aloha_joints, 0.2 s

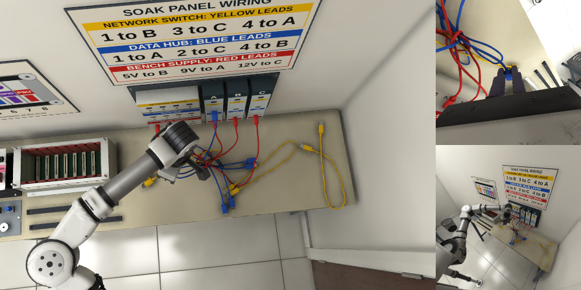R joints -34 106 91 99 75 102 63, 711 -91 135, -11 24 -97, -79 57 23, 15. Torso joints 602. Base. Camera 491 -165 1189, 24 -6 -97, -25 -97 0
[-0.597, 1.850, 1.586, 1.724, 1.305, 1.777, 1.097, 0.13, 0.602, 0.000, 0.000, 0.000]

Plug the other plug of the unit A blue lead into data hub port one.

[-0.638, 1.895, 1.530, 1.797, 1.436, 1.737, 1.401, 0.00, 0.602, 0.000, 0.000, 0.000]
